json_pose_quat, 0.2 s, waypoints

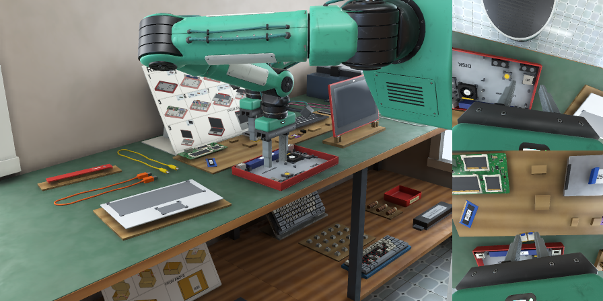R 593 32 65, 0 1 -100, 15 -99 -1, 28. L 399 158 70, 0 0 -100, -5 100 1, 51. Base. Camera -519 1151 582, 70 -63 -34, -67 -74 -3
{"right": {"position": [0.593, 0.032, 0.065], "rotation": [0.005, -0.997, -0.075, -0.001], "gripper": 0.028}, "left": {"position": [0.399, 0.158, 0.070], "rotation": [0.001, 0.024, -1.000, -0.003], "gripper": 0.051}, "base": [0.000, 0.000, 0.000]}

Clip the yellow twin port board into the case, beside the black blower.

{"right": {"position": [0.560, 0.031, 0.060], "rotation": [0.006, -0.992, 0.130, 0.003], "gripper": 0.019}, "left": {"position": [0.400, 0.158, 0.071]}}
